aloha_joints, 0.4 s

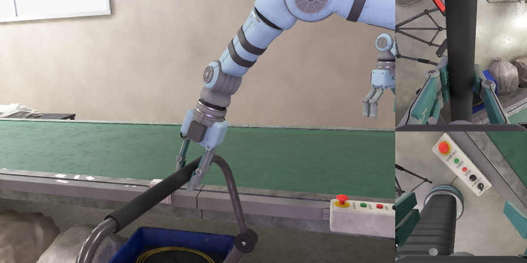R joints 68 0 46 0 -114 0, 552 -212 1126, 0 0 -100, 0 -100 0, 120. L joints -56 135 74 -56 30 -51, 463 549 1100, 24 28 -93, 76 54 36, 30. Torso joints 502. Camera -241 875 1392, 87 -44 -24, -46 -89 -4
[-0.983, 2.359, 1.288, -0.985, 0.528, -0.884, 0.25, 1.186, 0.000, 0.802, -0.001, -1.988, -0.001, 1.00, 0.502]

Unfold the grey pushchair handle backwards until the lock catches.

[-0.764, 2.244, 1.589, -1.307, 0.658, -0.627, 0.21, 1.176, 0.001, 0.829, 0.000, -2.003, -0.002, 1.00, 0.502]
